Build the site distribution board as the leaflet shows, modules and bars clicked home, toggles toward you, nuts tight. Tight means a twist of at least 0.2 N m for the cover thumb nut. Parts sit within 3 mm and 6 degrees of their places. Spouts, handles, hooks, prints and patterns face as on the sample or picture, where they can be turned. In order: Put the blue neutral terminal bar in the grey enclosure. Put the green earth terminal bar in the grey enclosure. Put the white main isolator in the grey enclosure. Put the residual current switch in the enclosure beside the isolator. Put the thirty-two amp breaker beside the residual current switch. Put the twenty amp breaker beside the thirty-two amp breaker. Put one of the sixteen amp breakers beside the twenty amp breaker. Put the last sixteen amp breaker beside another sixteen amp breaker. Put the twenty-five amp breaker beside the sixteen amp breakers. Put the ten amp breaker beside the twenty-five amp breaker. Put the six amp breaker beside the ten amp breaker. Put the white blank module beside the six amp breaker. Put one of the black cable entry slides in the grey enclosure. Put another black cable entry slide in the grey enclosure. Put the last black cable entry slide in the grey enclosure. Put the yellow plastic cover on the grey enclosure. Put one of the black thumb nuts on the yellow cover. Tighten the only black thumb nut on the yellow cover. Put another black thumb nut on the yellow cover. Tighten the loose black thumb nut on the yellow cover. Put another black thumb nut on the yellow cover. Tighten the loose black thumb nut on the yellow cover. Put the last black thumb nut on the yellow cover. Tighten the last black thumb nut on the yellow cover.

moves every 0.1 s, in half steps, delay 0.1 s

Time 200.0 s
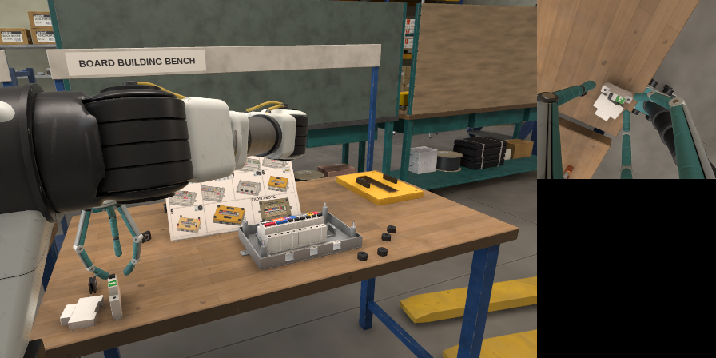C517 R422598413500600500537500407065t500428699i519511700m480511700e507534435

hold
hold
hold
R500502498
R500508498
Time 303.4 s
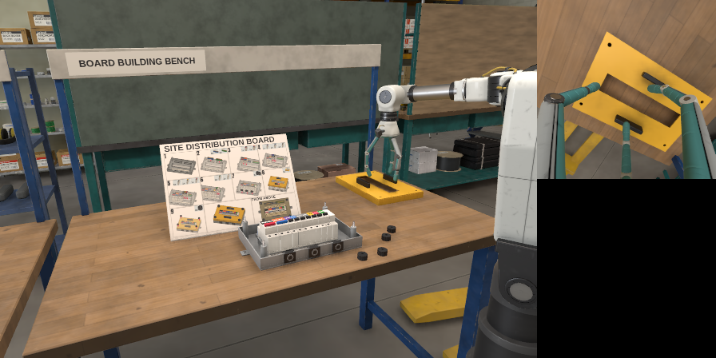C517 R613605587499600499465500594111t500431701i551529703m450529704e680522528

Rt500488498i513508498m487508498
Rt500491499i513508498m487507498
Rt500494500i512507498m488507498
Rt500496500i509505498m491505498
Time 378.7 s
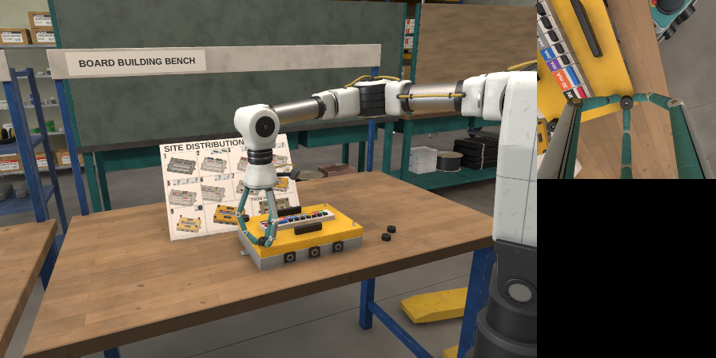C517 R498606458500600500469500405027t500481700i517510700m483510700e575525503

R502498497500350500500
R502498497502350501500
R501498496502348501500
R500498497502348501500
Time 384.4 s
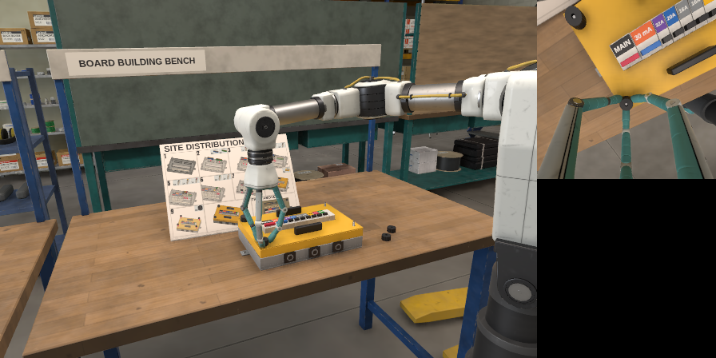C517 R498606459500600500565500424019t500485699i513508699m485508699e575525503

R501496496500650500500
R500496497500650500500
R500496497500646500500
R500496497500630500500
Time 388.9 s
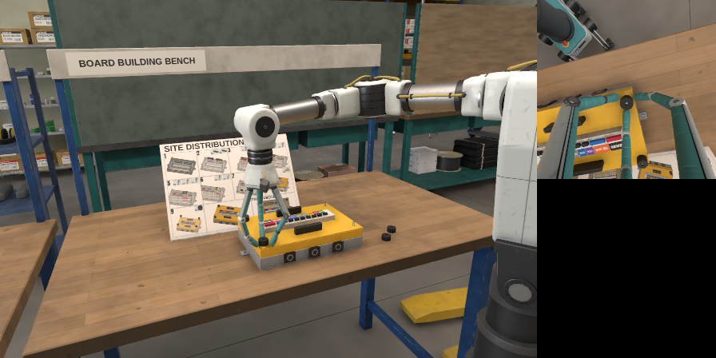C517 R498606458500600500403500526032t500478699i519511699m481511700e575525503

R500498497500438500500
hold
hold
hold
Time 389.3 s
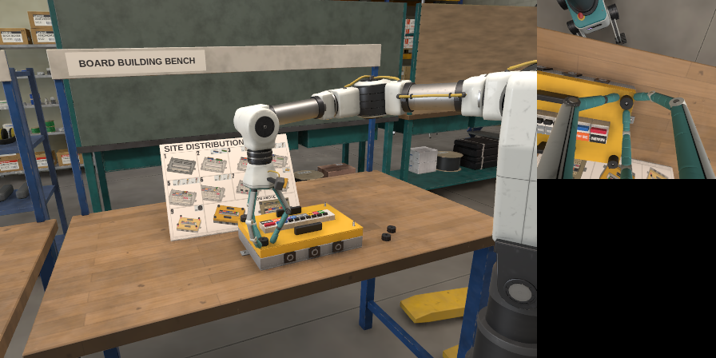C517 R498606458500600499400500493032t500478699i519511699m481511700e575525503

hold
hold
R502498497502504501500t500502500i498499500m503499500
R502498497502508501500t500504500i496498500m505498500
R501498498500514500500t500504500i496498500m504498500
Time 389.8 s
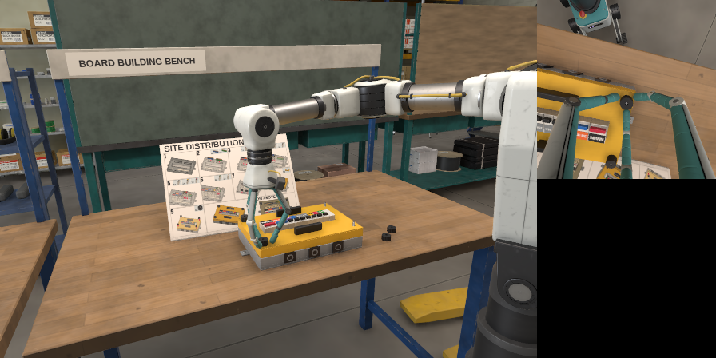C517 R498606458500600500400500494027t500480699i517510699m483510700e575525503

R500498497500522500500t500504500i496498500m504497500
R500498497500542500500t500504500i499500500m504497500
R500500497500566500500t500501500i498500500m501499500
R500500497500598500500t500509497i487493495m512493495
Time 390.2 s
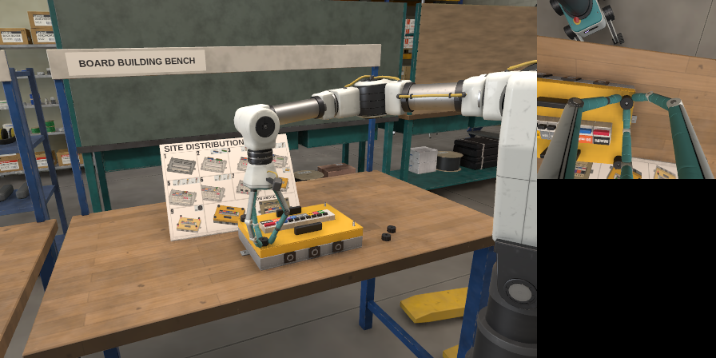C517 R498606458500600500401500513023t500483700i517509700m486509700e575525503

R500500497500624500500t500516494i477488491m521487491
R501498496500640500500t500517494i478488491m521485491
R501498496500648500500m519485491e502496501
R501498496500652500500
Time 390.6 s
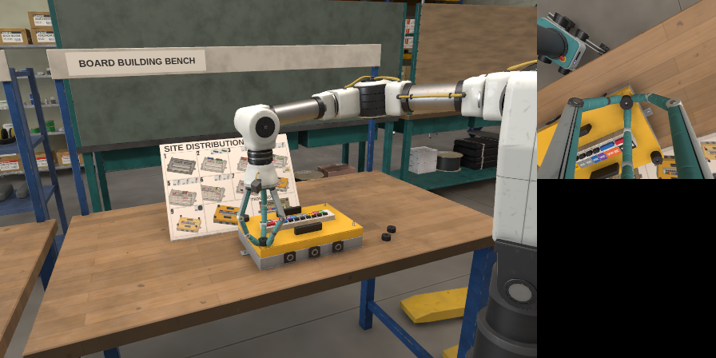C517 R498606459500600500432500573019t500484699i514508699m488509699e575525503

R500496497500654500500
R500496497500654500500m518484491
R500496497500654500500
R500498497500654500500
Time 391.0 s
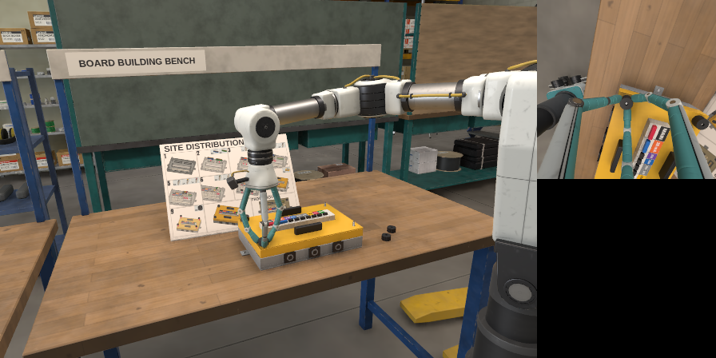C517 R498606458500600500508500600019t500484699i514508699m488509699e575524503

R500498497500654500500
R500496497500654500500
R500496497500654500500
R500496497500654500500
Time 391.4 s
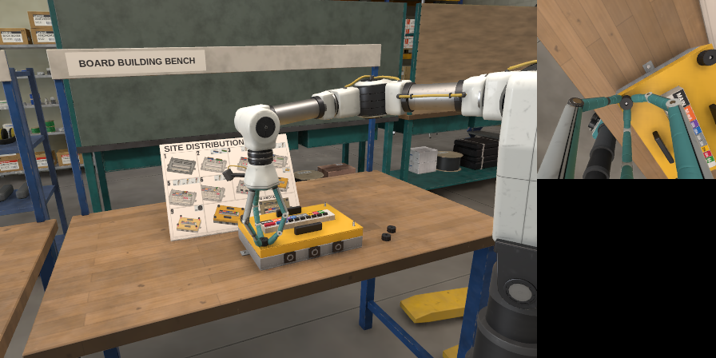C517 R498606458500600500579500562019t500484699i514508699m487509699e575525503

R500496497500654500500t500517494i478487491m520483490
R500496497501654498500t500520492i475485489m523481488
R500496497501654498500t500522491i472484487m526479486
R500496497501654498500t500523491i471483486m527478485
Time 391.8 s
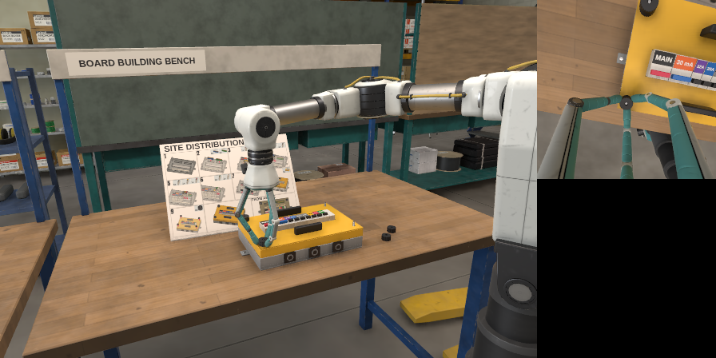C517 R498606458500600500599500484018t500484698i514508699m488509699e575525503

R501496498500654500500t500516494i480488491m519483490
R501496498502654501500m518483491
R501496498502654501500t500516495e502496501
R501496498500654500500t500518493i478486490m521481489
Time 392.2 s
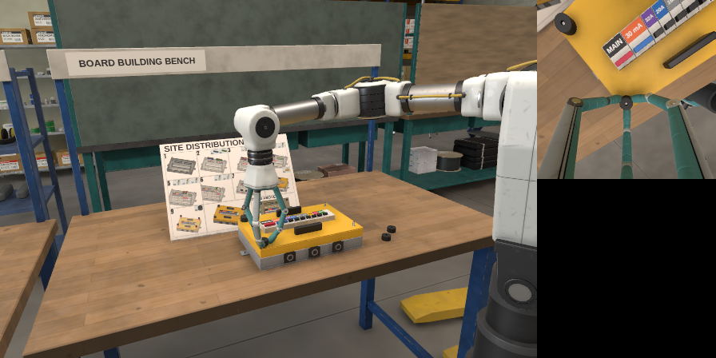C517 R498606458500600500555500417019t500484698i513508699m487508699e575525503

R501496498500652500500t500521492i475484488m524480487
R501496498500634500500t500523491i472482486m527478485
R501496498501616498500
R501496498501600498500
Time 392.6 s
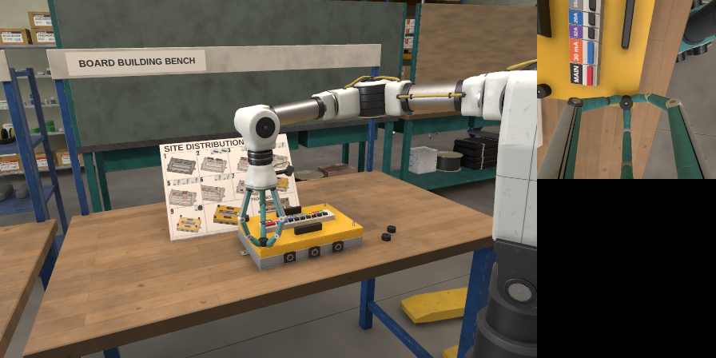C517 R498606458500600500484500401018t500484698i514507699m488509699e575525503

R501496498500594500500i471484486
R503496500500590500500m525476485
R504496498500584500500m523475486
R504496498500562500500
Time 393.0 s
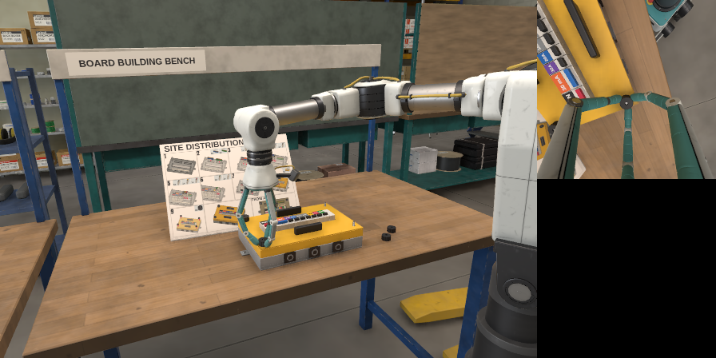C517 R498606458500600500439500421018t500484698i516505699m490510699e575525503

Ri468487486m521473486
hold
Ri467489486m519471486
hold
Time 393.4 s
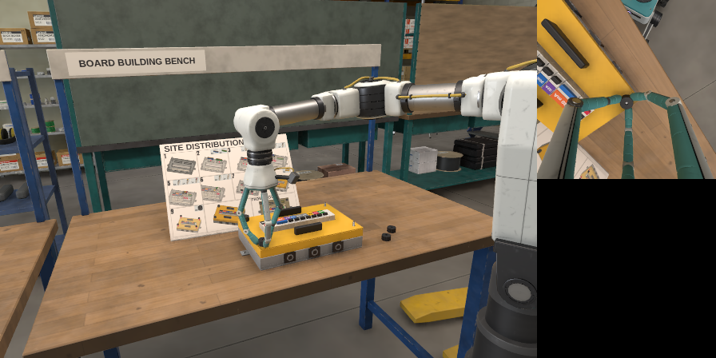C517 R498606459500600500428500431018t500484698i516505699m490510699e575525503

R505496497501502498500
Ri466490486m519470486
hold
R502498497500500500500i467491486m519469486
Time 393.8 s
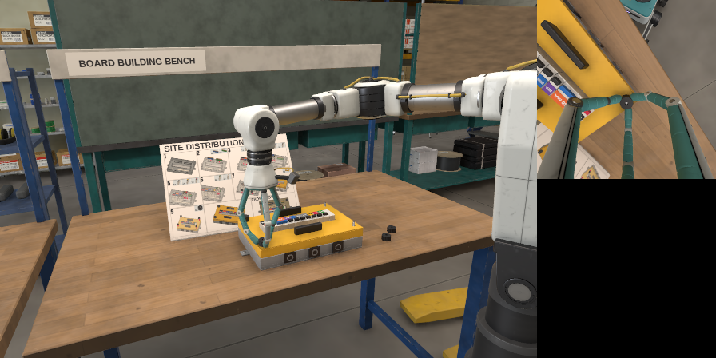C517 R498606459500600500427500431018t500484698i515506699m490510699e575525503

hold
Rt501523491m518468485
hold
R500498497t501523491i466492486m518468485
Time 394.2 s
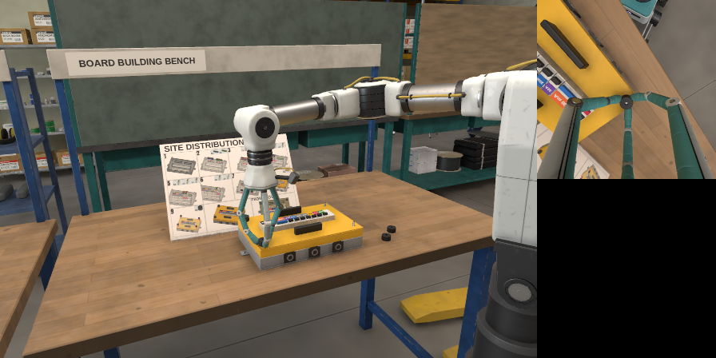C517 R498607458500600500427500431018t500484698i515506699m490509699e575525503

hold
hold
Rt501524491i466493486m517467485
Rt501522492i469490487m519471486
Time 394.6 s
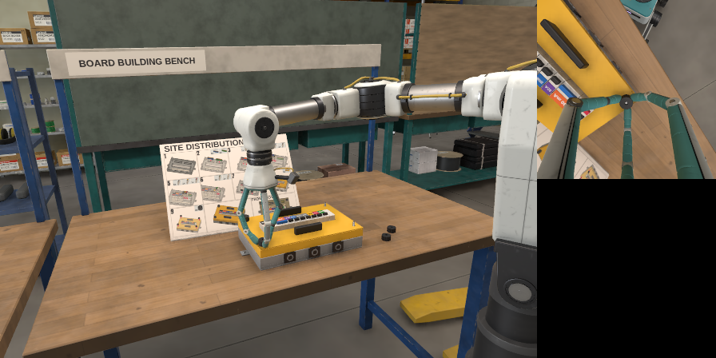C517 R498607458500600500428500431018t500483698i515506699m489509699e575526503

R502496497500498500500t500511497i484497495m510488495
R504496498500494500500t500499500i500500501m500501500
R504496498500480500500i501500500m499500500
R504496498500462500500t500498500i501500500m498500500
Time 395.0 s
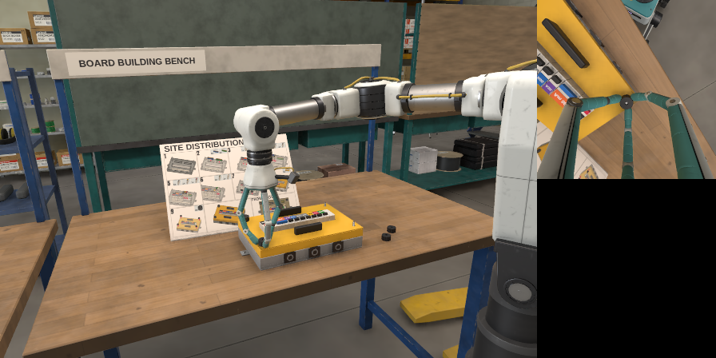C517 R498606458500600500430500428022t500482699i517507700m488511699e575525503

R502496497501432498500t500498500i501501499
R502498497501402498500t500497500i502501500m498500500
R501498496500380500500t500499500i502501499m499500499
R501498496500366500500i501500500
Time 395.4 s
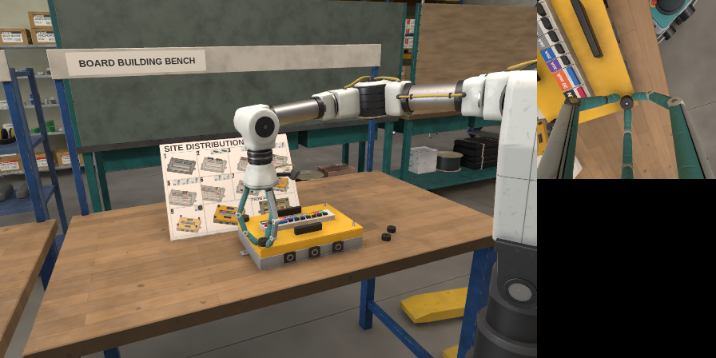C517 R498606459500600500468500405027t500479699i519508699m485511699e575525503

R500498497500362500500t500501500
R500498497500360500500
R500498497500358500500
R500498497500358500500i500501500m498501500
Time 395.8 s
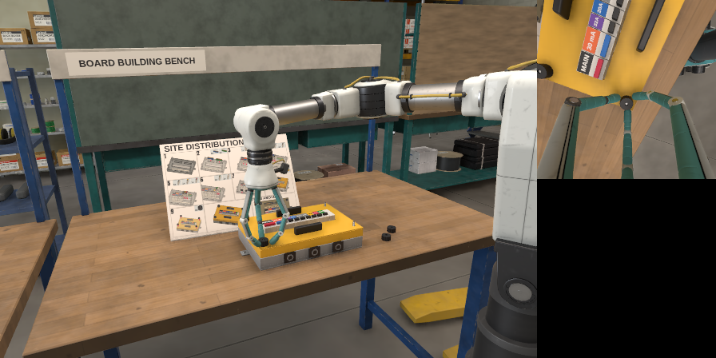C517 R498606458501600500541500409027t500480699i519508699m485512698e575525503

R501498498502358501500t500498500i500502500m497500501
R501498498502358501500m497500501
R502498497500370500500i500502500
R501498496500386500500t500499501m498500500
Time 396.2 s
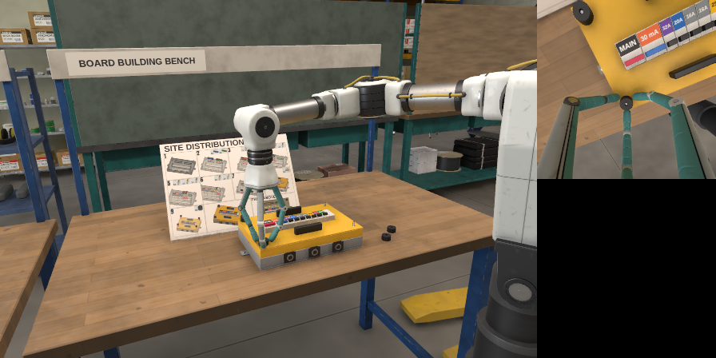C517 R498606459500600500592500462030t500478699i519510699m482512699e575525503

R500498497500404500500
R500498497500412500500
R500498497500432500500
hold
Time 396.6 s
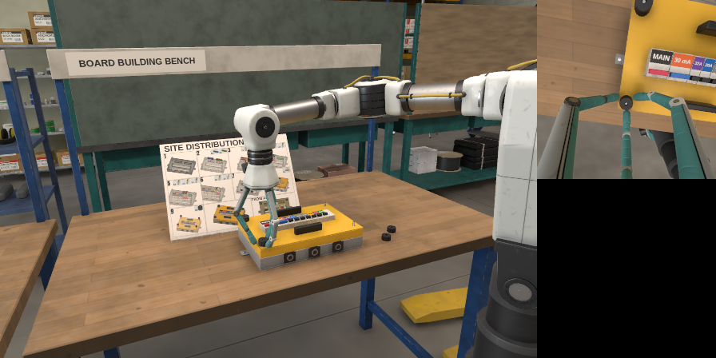C517 R498606459500600500599500510032t500478700i519511699m480512699e575525503

R500498497500480500500
hold
hold
hold
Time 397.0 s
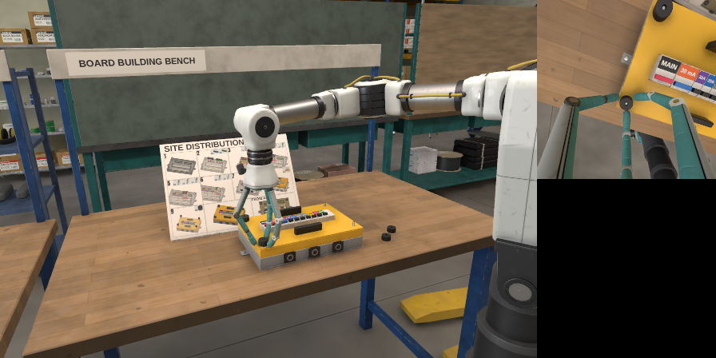C517 R498606459500600500598500519032t500478700i519511699m480512699e575525503

Rt500501500
R502498497500504500500t500505500i496498500m504497500
R502498497500510500500t500505500
R501498496500514500500t500505500i496498500m504498500
R500498497500522500500t500501500i496498500m504498500
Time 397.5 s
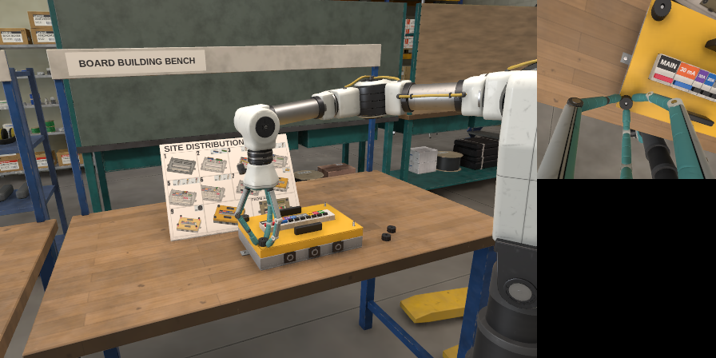C517 R498606458500600500599500515023t500482700i516509699m484509699e575525503

R500498497500540500500i496498500m504498500
R500498497500560500500t500506498i495497498m505497498
R500498497500576500500t500515495i484491493m515490493
R500498497500582500500t500524491i473486487m526482487
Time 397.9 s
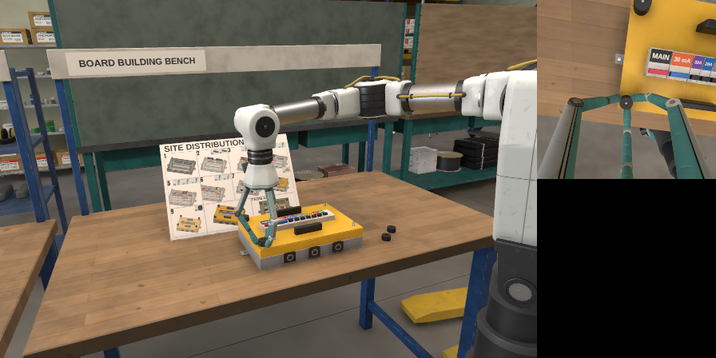C517 R498606458500600500599500488020t500483699i515507699m487511699e575525503

R501498498502584501500i471487487m524480488
R503498500502586501500t500525490i467487485m524478486
R503498500500586500500i465489485m522476487
R501496498500586500500t500524491i467492487m522474487
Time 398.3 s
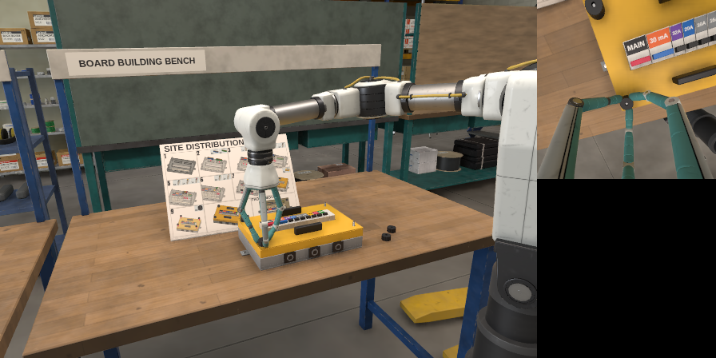C517 R498606458499600500584500446018t500485698i515501698m491513698e575525503

R501496496501586498500i467495487m521472486
R501496496501586498500i466498487m519469486
R501496496500586500500i466501487m517466486
R502496497500584500500i465504487m514464486
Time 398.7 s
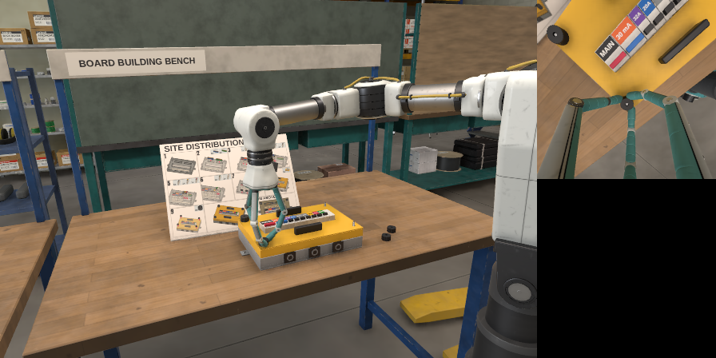C517 R498606459500600500552500414018t500485698i515497698m495516697e575526503

R502496497500570500500t501523491i464507487m512461486
R498494493500554500500t501524491i468510490
R495494493500540500500t501523491i471513491
R493494492500532500500
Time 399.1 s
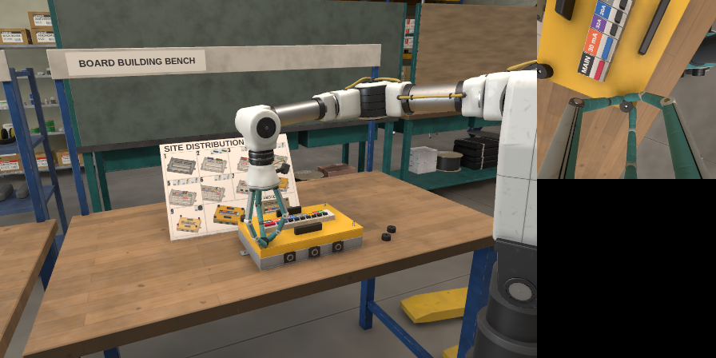C517 R499607459501600500521500402015t500488697i510495696m496518697e575526503

R495494491499530502500
R495494491499532502500
R496494492500546503500
R496494492502562501500t500521492i475497489m517473489
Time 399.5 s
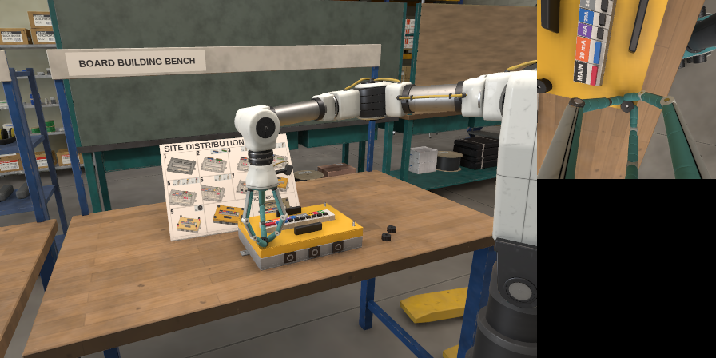C517 R499607459501600500503500400015t500488697i509494696m500519696e575526503

R496494489500574500500
R496492489500582500500e498494499
R497492490500584500500
R500492490499584502500
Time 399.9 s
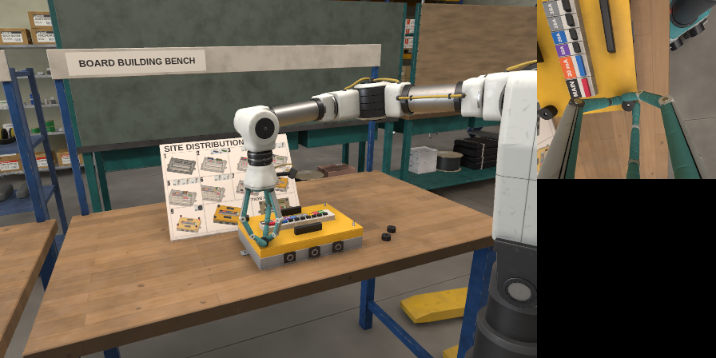C517 R499607459501600501462501408016t500488697i507490694m511515693e575526503

R497492490499586502500t500523492i475500491m506475493
R496492492499582502500
R496492492499560502500t500524492
Rt500525491i474500490
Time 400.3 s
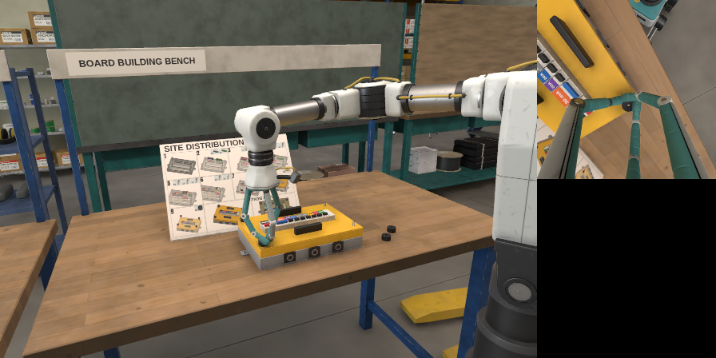C517 R499607459501600500427501432018t500489698i507489694m521509688e575526503

R495492491499514502500m496481498
Rt500524491
hold
hold
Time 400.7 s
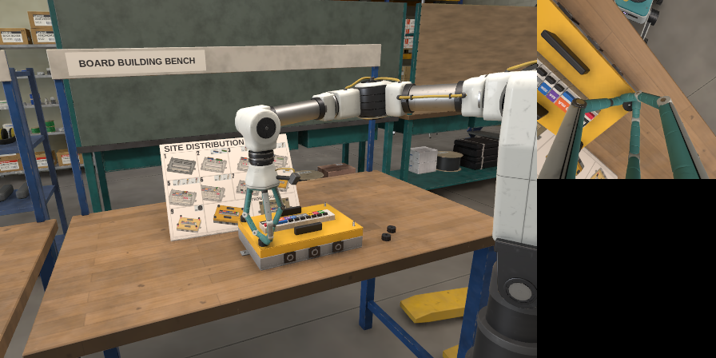C517 R499607460501600501422501437018t500490698i507489695m523508688e575526503

R500498497500500500500
hold
hold
Rt500524491i474498489m497483498
R496500492
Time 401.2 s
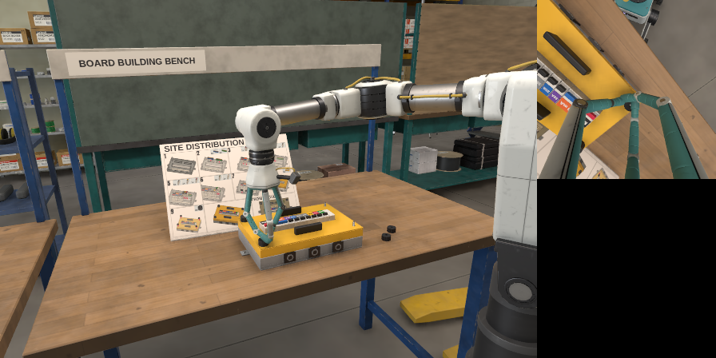C517 R499607460501600501422501437015t500493698i505489695m522506688e575525503

R495498491500496500500t500522491i476497489m498487498
R493498487499492502500t500511495i488504495m489493503
R491496485499482502500t500494500i506514502m472502509
R491496485499462502500t500484501i517521504m462508511
R492496488499438502500t500483502i518522505m460510512
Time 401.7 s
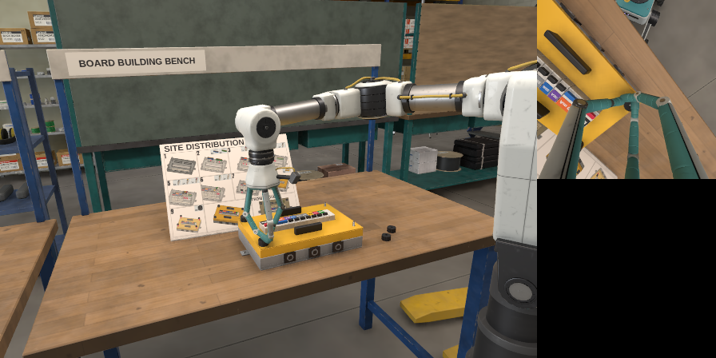C517 R499606459501600500425500434014t500488698i507490695m516506689e575525503

R492502497502406501500t500489501i512518504m460511511
R495506503502380501500t500498501i502506501m461512511
R498510503500360500500m461511510
R498512503500352500500t500502500m462511510
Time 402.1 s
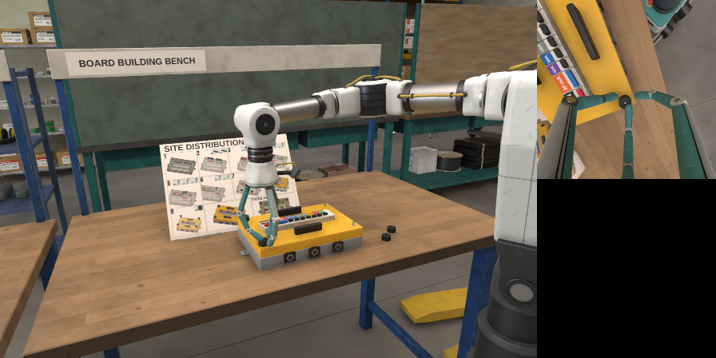C517 R499604458500600500465500406027t500475700i522512700m493507693e575525503

R496512502500348500500i499500500m462512510
R494514501502346501500i499499500m461513510
R494514498502346501500t500501500m462514509
R497508495503346500500i499499500m501502500
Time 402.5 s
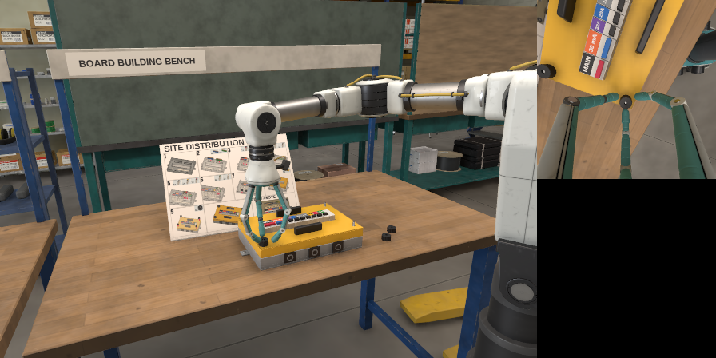C517 R498606459500600500543500410050t500476700i521512700m457517704e575526503

R501496496502348501500m523493497
R504496495500354500500m524492496
R501498498500372500500m514495497
R501498498500390500500
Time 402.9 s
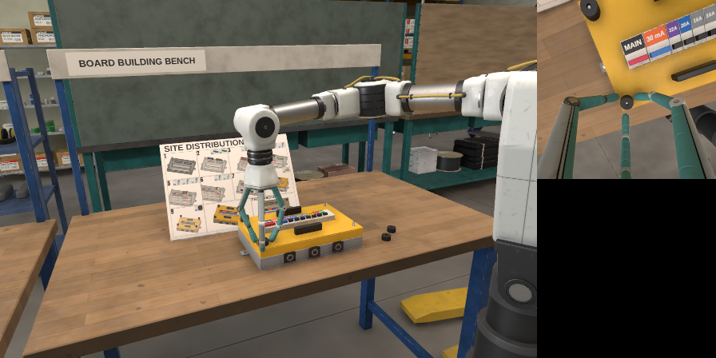C517 R498606458500600500595500469035t500477700i520511700m477512700e575525503

R501498498500402500500
R501498498500416500500m501500500
R501498498500442500500
R500498497
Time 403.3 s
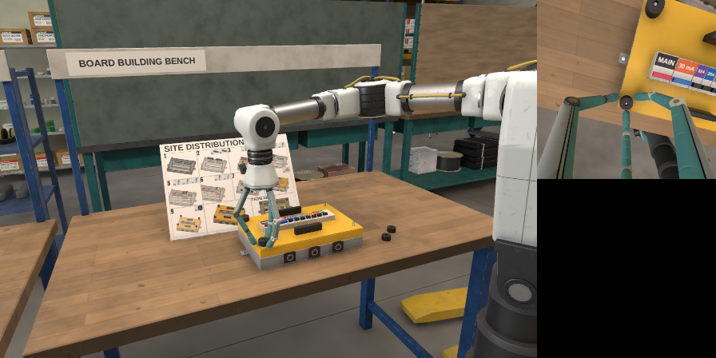C517 R498606459500600500598500521033t500477700i520511700m480511700e575525503

hold
hold
hold
hold
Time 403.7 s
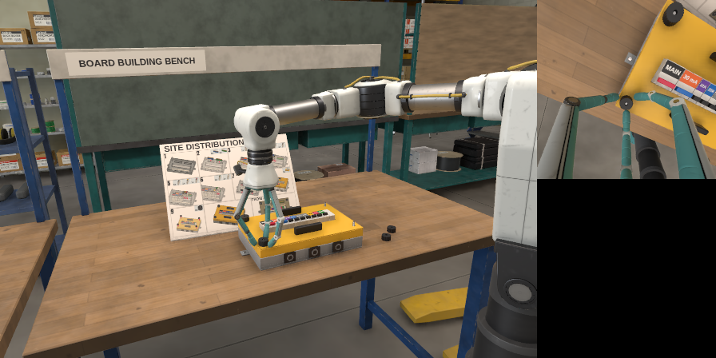C517 R498606458500600500596500529033t500477700i520511700m480511700e575525503

R501498498500504500500t500504500i496498500m504498500
R502498497500510500500t500505500i495497500
R502498497500514500500t500505500i495497500m505497500
R501498496502522501500t500505500i495497500m504497500
R500498497502540501500t500501500i499500500m504497500
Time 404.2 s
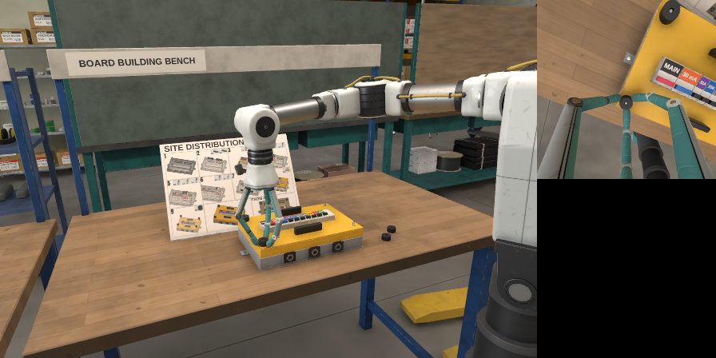C517 R498606458500600500597500523022t500482700i516509700m485509700e575525503

R500498497500562500500t500505498i493496497m506496498
R500498497500576500500t500514495i481490492m517489493
R500498497500582500500t500518493i476487490m521486490
R500498497500584500500m519484491
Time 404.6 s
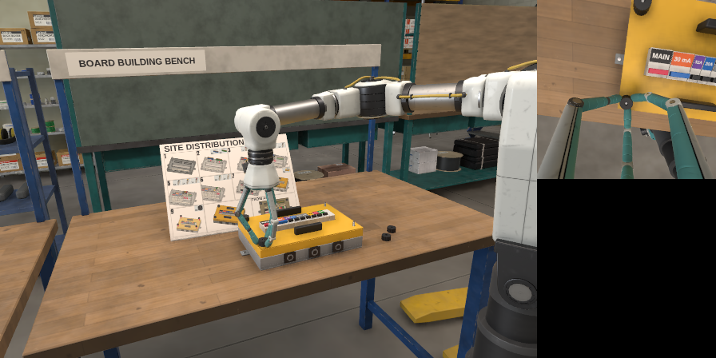C517 R498606458500600500599500488019t500484699i515506699m489511699e575525503

R501498498501586498500t500519493i472489488m519480489
R500498500501586498500t500521492i467489486m519476488
R502498501501584498500t500524491i463490484m519473487
R503496502500570500500i461493484m515470488
